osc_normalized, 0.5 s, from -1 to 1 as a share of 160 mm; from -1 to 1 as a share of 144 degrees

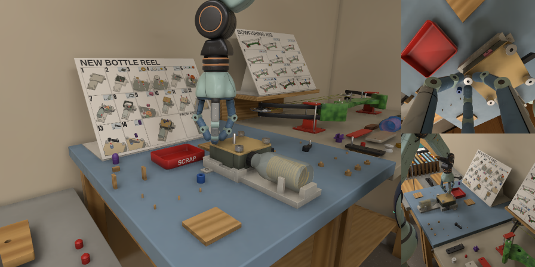R 422 234 79, 1 1 -100, -94 -34 -1, 20, tips 0 -18 147, 16 9 146, -16 9 147. Base. Camera -22 610 243, 77 -58 -26, -60 -80 -1

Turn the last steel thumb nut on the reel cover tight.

[0.004, -0.007, 0.000, 0.000, 0.001, 0.000, 1.00, 0.000, 0.036, 0.000, -0.026, -0.012, 0.000, 0.031, -0.016, 0.001, 0.000, 0.000, 0.000]
